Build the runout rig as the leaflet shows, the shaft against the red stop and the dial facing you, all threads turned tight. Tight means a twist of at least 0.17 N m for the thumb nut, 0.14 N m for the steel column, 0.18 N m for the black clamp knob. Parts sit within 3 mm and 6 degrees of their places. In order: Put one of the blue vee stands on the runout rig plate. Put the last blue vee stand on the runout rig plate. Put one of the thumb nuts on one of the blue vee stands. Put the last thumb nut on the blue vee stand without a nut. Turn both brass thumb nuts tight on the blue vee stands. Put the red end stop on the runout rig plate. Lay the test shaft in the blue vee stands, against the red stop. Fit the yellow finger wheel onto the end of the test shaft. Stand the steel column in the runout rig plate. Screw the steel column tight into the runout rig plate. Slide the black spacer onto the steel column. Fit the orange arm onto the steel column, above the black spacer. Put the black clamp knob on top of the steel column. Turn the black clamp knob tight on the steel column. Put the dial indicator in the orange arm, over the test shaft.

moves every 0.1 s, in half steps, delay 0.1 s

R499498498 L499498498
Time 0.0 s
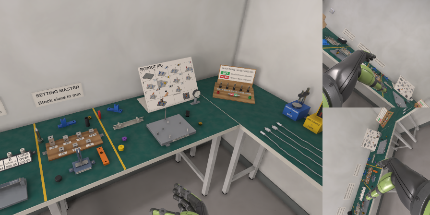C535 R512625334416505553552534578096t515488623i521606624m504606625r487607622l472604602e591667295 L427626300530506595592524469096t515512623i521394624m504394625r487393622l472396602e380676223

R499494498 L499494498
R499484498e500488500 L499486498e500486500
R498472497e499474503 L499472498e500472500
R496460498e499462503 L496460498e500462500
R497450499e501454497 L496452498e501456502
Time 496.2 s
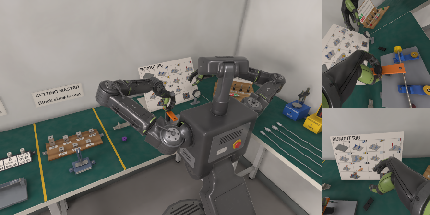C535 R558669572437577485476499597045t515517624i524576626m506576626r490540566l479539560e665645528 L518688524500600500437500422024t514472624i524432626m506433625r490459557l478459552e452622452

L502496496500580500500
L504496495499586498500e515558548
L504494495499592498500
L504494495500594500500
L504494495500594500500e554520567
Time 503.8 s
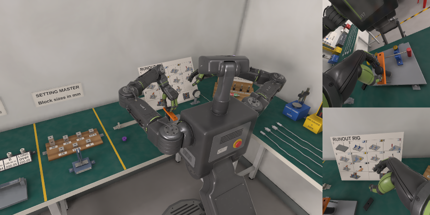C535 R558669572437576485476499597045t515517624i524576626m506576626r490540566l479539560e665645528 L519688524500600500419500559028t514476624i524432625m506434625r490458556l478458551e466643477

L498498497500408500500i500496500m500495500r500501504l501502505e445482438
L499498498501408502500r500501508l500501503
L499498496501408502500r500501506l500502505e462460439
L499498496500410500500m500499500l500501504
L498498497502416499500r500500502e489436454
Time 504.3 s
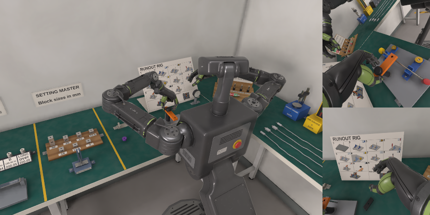C535 R558669572437577485476499597045t515517624i524576626m506576626r490540566l479539560e665645528 L519688524499600500403499475038t515480624i524427625m506427625r490460563l478460555e452637460

L498500497502422499500r500500502e511412466
L499498496500428500500l501500501
L501498497500436500500
L501498497500440500500
L499498496500440500500l500500501e543440503
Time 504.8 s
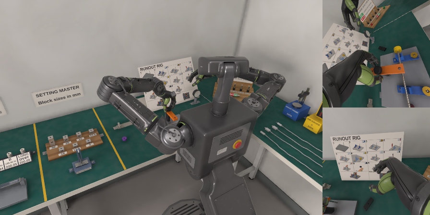C535 R558669572437577485476499597045t515517624i524576626m506576626r490540566l479539560e665645528 L518688524500600500443500418038t515480624i524427625m506427625r490460566l479461559e456615452

L498498497500438500500e525478512
L499498498500436500500e507510522
L497498499500428500500
L499498498500418500500
L502498499501412502500
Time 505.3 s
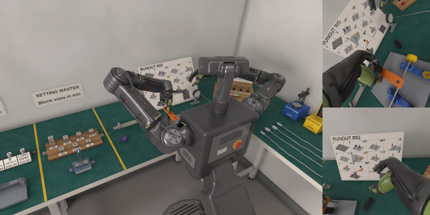C535 R558669572437577485476499597045t515517624i524576626m506576626r490540566l479539560e665645528 L518688524500600499500499400038t515480624i524427625m506427625r490460566l479461560e463608456

L502498499501410502500
L499498498500432500500
L498498497500470500500
hold
hold
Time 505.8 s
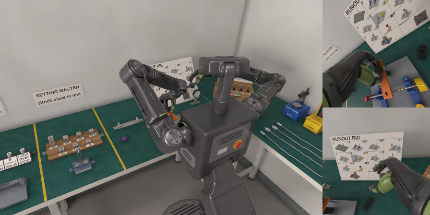C535 R558669572437577485476499597045t515517624i524576626m506576626r490540566l479539560e665645528 L518688524500600500560500420038t515480624i524427625m506427625r490460566l479461560e476605466

L501498497500500500500t500498500i500501500
Lt500495500i500504500m500504500
Lt500495500
Lt500495500i500504500m500504500
L498498497t500496500i500504500m500504500
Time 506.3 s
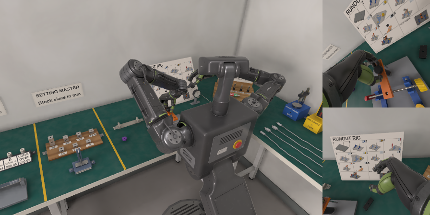C535 R558669572437577485476499597045t515517624i524576626m506576626r490540566l479539560e665645528 L518688524500600500560500420032t515476624i524430625m506430625r490460566l479461560e477605466

Lt500496500i500504500m500504500
Lt500501500i500499500m500504500
Lt500495499i499502500m500501500l500500499
Lt500489497i499505499m500502499r500500497l500500497
Lt501488497l501500497
Lm500503498r500500497
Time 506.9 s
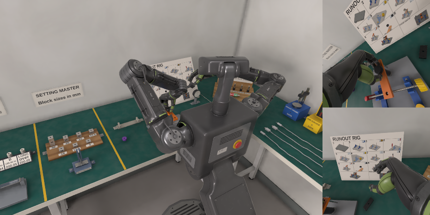C535 R558669572437577485476499597045t515517624i524576626m506576626r490540566l479539560e665645528 L518688524500600500560500420026t515474624i524432626m506433625r490460566l479461559e476605466

L499498498500524500500t501489497i499507498m500505498r500500497l501499498
L499498498500562500500l500500498e451510466
L499498496501586497500r500500497l500500498
L499498496501592497500m500504499r500500497l500500498e432528452
L502498496502586499500t501489498l500499498
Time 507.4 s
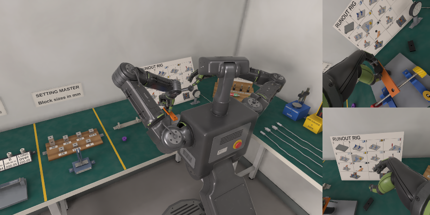C535 R558669572437577485476499597045t515517624i524576626m506576626r490540566l479539560e664645528 L518688524500600500533500406025t515473624i524432625m506433624r490460561l479460555e467607459

L502498496500574500500t500487497i499509498m500505499r500499497l500499498e466516470
L502496496499568498500t501485496i499510498m500507498l500499498
L505496497501566497500l500499498
L502496496502564499500r499499499e458570499
L502496496500564500500i499508498r499499499l500499499
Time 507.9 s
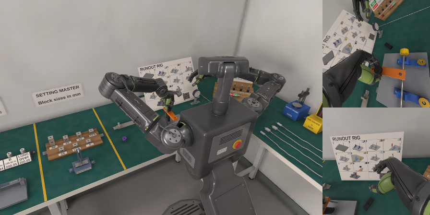C535 R558669572437577485476499597045t515517624i524576626m506576626r490540566l479539560e665645528 L518688524500600500461500408025t514472624i524432625m506433625r491459558l479459552e456615452

L502496496499570498500
L502496496500576500500
L502496496500582500500r500498499
L502496496500588500500e518556548
L502496496499592498500
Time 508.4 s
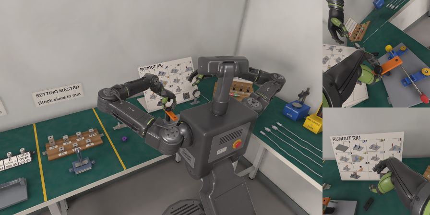C535 R558669572437577485476499597045t515517624i524576626m506576626r490540566l479539560e665645528 L518688524499600500413499451025t514472624i524433626m506433625r490458556l478458551e450635457

L504496495500594500500e545530564
L504496495500594500500
L501496494500594500500e563510566
L501494494500594500500
L501494494499594503500t503484496
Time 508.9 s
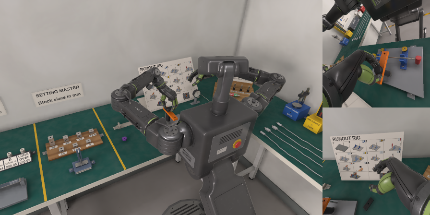C535 R558669572437577485476499597045t515517624i524576626m506576626r490540566l479539560e665645527 L518688524501600500410501543025t515473624i524433625m506434625r490457556l478458551e463643473

L501494494499572503500
L499494496499536503500e532492519
hold
hold
hold
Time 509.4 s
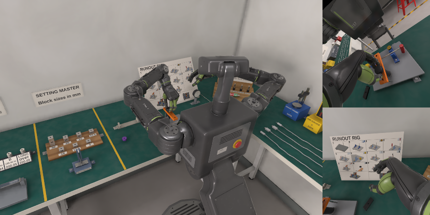C535 R558669572437577485476499597045t515517624i524576626m506576626r490540566l479539560e665645528 L519688524501600500443500582025t516474625i524433625m506435625r490457556l478458551e474643482

L498496494498494501500t500491498i499504499m500502499
L498496494499482503500t500501500i500501500m500501500
L497496495499454503500t500502500i500498500m500498500
L497496495501424502500t501504500i500495500m500496500e445496457
L497498495501410502500t501505500i500493500m500493500r500501502l500501501
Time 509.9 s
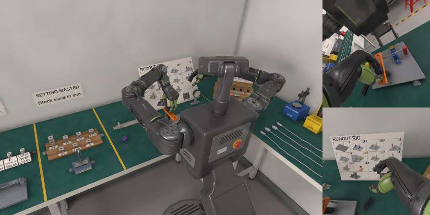C535 R558669572437577485476499597045t515517624i524576626m506576626r490540566l479539560e665645528 L519688524500600500429500571028t515476625i524433626m506434625r490457556l478458551e470644479

L497498495500408500500t500505500i500495500m500494500r500502505l500500503
L499498498500408500500t499502500i500498500r500501504l500501504e443486439
L499500498500410500500r500502507l501502506
L501498497501410502500e462460439
L499500496500410500500r500501504l500501502
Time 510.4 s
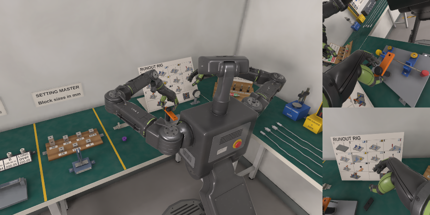C535 R558669572437577485476499597045t515517624i524576626m506576626r490540566l479539560e665645528 L518688524500600499400500493039t515480625i524427625m506427625r490458561l478459555e454640463

L499496496502416499500r500500502l500500502e489434454
L499496496502422499500
L499500498500428500500r500500501e522412478
L499500498500432500500
L501498497500436500500e538428496
